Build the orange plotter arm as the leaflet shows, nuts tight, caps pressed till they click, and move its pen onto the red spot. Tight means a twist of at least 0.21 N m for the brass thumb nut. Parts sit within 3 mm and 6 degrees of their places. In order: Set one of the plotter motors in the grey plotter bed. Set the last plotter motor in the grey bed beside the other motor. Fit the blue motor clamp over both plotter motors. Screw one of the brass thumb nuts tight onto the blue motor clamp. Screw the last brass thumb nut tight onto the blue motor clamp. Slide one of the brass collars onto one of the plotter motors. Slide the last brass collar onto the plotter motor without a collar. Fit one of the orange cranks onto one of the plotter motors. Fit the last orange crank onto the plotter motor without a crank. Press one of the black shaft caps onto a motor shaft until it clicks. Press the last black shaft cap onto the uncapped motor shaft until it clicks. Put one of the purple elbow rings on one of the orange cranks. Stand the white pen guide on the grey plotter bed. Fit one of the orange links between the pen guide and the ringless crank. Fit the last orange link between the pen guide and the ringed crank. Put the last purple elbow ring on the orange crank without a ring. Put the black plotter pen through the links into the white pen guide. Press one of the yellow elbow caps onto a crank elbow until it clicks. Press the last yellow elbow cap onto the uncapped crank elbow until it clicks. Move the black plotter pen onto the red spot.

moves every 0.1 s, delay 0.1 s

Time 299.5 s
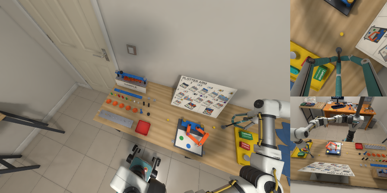C560 R667686298500600500531500595005t500492699i509507700m494504699e619639222

R447460473500501500500e507478454
R431473464500502500500e510485440
R424483460t500511496i485488493m513494494e509494441
R421490460500502502500t500512496i483487492m515493494e508501448
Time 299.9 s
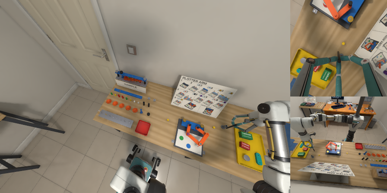C560 R651673290502600500532499595005t500492699i509507700m494504699e621631210

R420491460500502502500t500514495i481486491m516492493e505504455
R420490460500502502500e502503459
R422490461499502501500
R429491464499502501500
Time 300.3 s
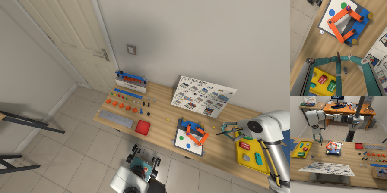C560 R623670276501600501534499594004t500492699i509506700m495504699e623632190

R438492468499503502500
R450494475
R462495481
R476497489
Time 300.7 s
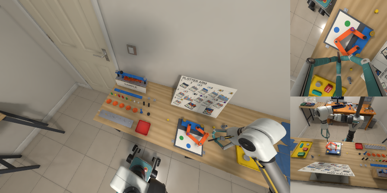C560 R607669268501600500536499593004t500492699i509506700m495503699e623632185

R487498494t501509497i487489494m510495496
hold
Ri486489493
Ri485489493
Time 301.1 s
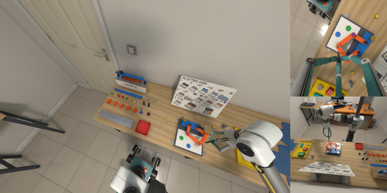C560 R603668266500600500536500593005t500492699i509506700m495504699e623632184

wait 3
R499498500
R499498501
hold
hold
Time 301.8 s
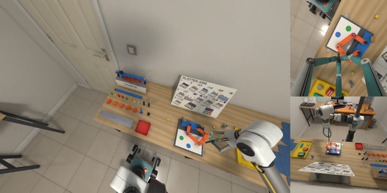C560 R603668266500600500536500593005t500492699i509506700m494503699e623631184

hold
hold
R494501497502500499500
R489503494
R485505491503500499500
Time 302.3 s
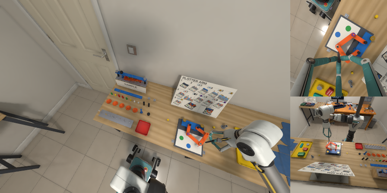C560 R603668266500600500536500593005t500492699i509506700m494503699e623632184

R484507492503500500500t501509497i484489493m510496496
R488509494
R492509496
R496506498
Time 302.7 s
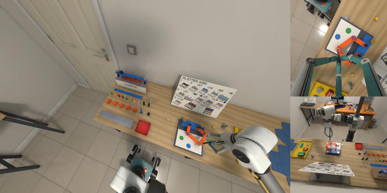C560 R599671264500600503536497593005t500492699i509506700m494504699e623633181

hold
hold
hold
hold
R498501500
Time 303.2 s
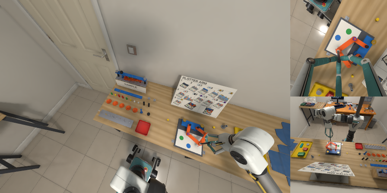C560 R598673264500600504536497593005t500492699i509506700m494504699e623634180

R498503500
R498505500
R498505500
R499505500
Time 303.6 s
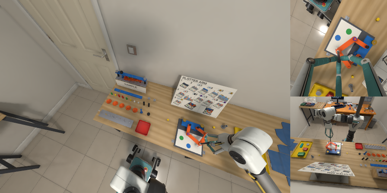C560 R598674264500600504536497593005t500492699i509506700m494504699e623635180

R499506500
R499506500
R498505499
R498503499
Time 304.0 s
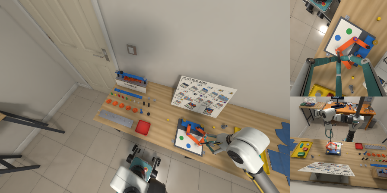C560 R598676264500600504536497593005t500492699i509506700m494504699e623636179

hold
hold
hold
hold
R498505500
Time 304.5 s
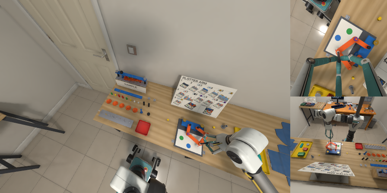C560 R598677264500600504536497593005t500492699i509506700m494504699e623636179

R498511500
R499519500
R499522500t501509497i483488492m510497496
R499524499e499509491
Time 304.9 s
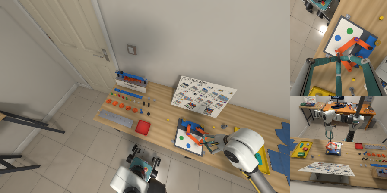C560 R598681264500600504536497593005t500492699i509506700m494504699e624637179

R499523499
R498520499t501509497i484488492
R498516500
R500510500
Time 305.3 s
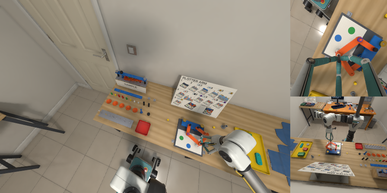C560 R598689264500600504536497593005t500492699i509506700m494504699e624640177

R502505501t501509497i485489493
R504501501
R504499501
hold
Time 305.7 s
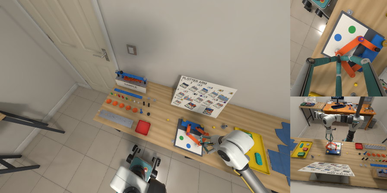C560 R599691264500600504536497593005t500492699i509506700m494504699e624641176

hold
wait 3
R499499500
R499501500
R499502500
